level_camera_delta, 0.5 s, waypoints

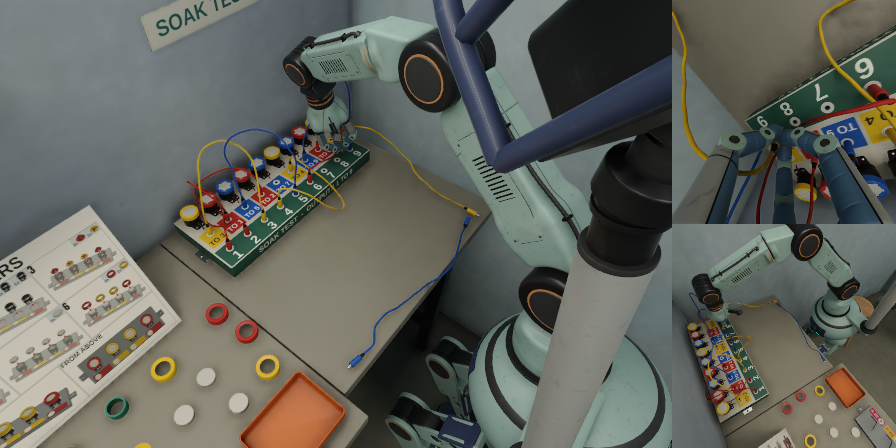R -10 692 844, 23 96 15, -95 19 26, 0, tips 0 -11 146, 1 1 142, -10 6 146. Base. Camera 781, -2 76 65, 100 3 0

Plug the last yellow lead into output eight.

R495510499498500505503t499517490i490494492m520483484 B500500500
